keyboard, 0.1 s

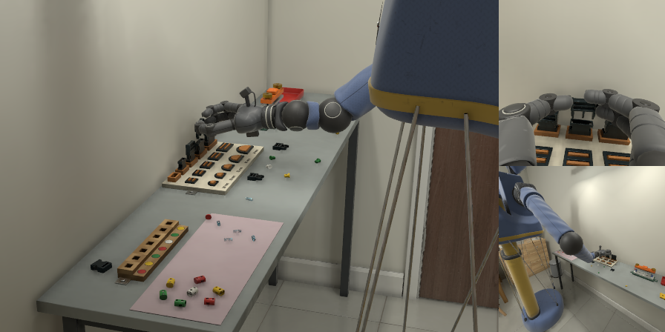R -122 611 1970, -94 16 30, 29 -10 95, 27, tips 0 -26 160, 15 12 154, -15 34 163. Base. Camera 722, 0 35 94, 100 -1 0

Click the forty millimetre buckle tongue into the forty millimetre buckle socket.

> x15
